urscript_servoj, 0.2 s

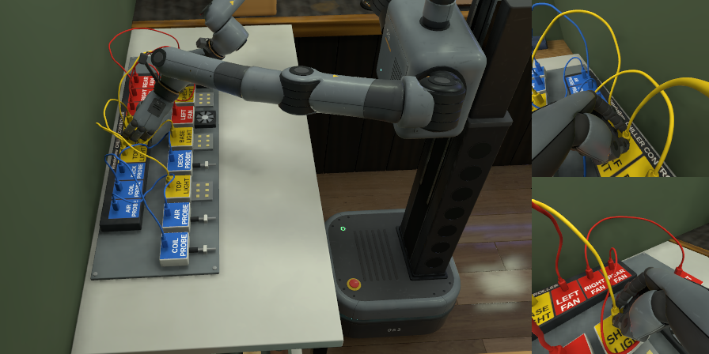R joints 104 63 -111 95 -118 48 -43, 672 -166 62, 41 42 -81, 61 -79 -10, 0, tips 16 42 122, 25 64 126, 6 49 121, -13 41 60. L joints 93 11 -88 27 -121 70 -46, 793 12 62, 56 -22 -80, -24 -97 9, 0, tips 16 -40 123, 25 -63 126, 6 -47 121, -13 -41 59. Torso joints 561. Base. Camera 508 1087 1040, -4 -67 -74, -100 6 0
servoj([1.8123, 1.1038, -1.9344, 1.6642, -2.0677, 0.8436, -0.7443]) # right
rq_move(255) # right
set_thumb([0.016, 0.042, 0.122]) # right
set_index([0.025, 0.064, 0.126]) # right
set_middle([0.006, 0.049, 0.121]) # right
set_ring([-0.013, 0.041, 0.060]) # right
servoj([1.6290, 0.1883, -1.5369, 0.4791, -2.1125, 1.2243, -0.7955]) # left
rq_move(255) # left
set_thumb([0.016, -0.040, 0.123]) # left
set_index([0.025, -0.063, 0.126]) # left
set_middle([0.006, -0.047, 0.121]) # left
set_ring([-0.013, -0.041, 0.059]) # left
set_torso([0.561])
set_base([0.000, 0.000, 0.0000])

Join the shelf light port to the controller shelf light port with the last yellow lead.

servoj([1.8128, 1.1035, -1.9345, 1.6659, -2.0701, 0.8470, -0.7398]) # right
rq_move(200) # right
set_thumb([0.017, 0.027, 0.124]) # right
set_index([0.025, 0.064, 0.125]) # right
set_middle([0.006, 0.067, 0.125]) # right
set_ring([-0.013, 0.041, 0.067]) # right
servoj([1.6279, 0.1863, -1.5365, 0.4757, -2.1129, 1.2232, -0.7957]) # left
rq_move(203) # left
set_thumb([0.017, -0.027, 0.124]) # left
set_index([0.025, -0.065, 0.125]) # left
set_middle([0.006, -0.064, 0.125]) # left
set_ring([-0.013, -0.039, 0.066]) # left
set_base([0.000, 0.000, -0.0001])
